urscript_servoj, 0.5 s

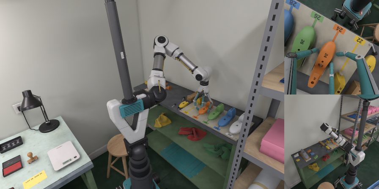R joints 145 26 74 137 62 56 13, 29 -582 18, -1 3 -100, 99 12 -1, 59, tips 0 -58 199, 21 12 199, -21 13 199. Torso joints 238. Base. Camera -764 304 813, 78 -39 -49, -49 -87 -9
servoj([2.5263, 0.4565, 1.2929, 2.3907, 1.0884, 0.9791, 0.2307])
rq_move(169)
set_thumb([0.000, -0.058, 0.199])
set_index([0.021, 0.012, 0.199])
set_middle([-0.021, 0.013, 0.199])
set_torso([0.238])
set_base([0.000, 0.000, 0.0000])

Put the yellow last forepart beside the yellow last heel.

servoj([2.4984, 0.3806, 1.2443, 2.3835, 1.0156, 1.0566, 0.2888])
set_index([0.022, 0.013, 0.199])
set_middle([-0.022, 0.013, 0.199])
set_base([0.000, 0.000, 0.0001])
